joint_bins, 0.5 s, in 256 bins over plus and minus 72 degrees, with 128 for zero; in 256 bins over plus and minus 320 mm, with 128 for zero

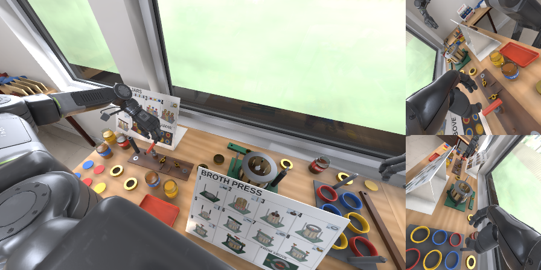R joints 103 65 -107 76 132 -74 -74, 472 -374 293, 0 0 -100, 21 98 0, 31, tips 15 23 124, 23 69 125, 7 70 125, -10 40 66, -21 39 59. L joints 88 83 -107 86 131 -72 -100, 343 445 174, 1 -2 -100, -2 100 -2, 32, tips 15 -23 125, 24 -70 126, 7 -71 125, -10 -40 66, -22 -39 59. Torso joints 376. Base. Head 27 48. Camera 62 36 687, 59 30 -75, 46 -89 0

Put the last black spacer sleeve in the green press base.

128 128 128 128 128 128 128 82 128 128 128 128 128 128 128 128 128 128 128 128 128 128 128 124 116 121 78 129 94 72 86 128 128 128 128 128 128 128 128 128 128 128 128 128 128 128 128 128 128 128 128 128
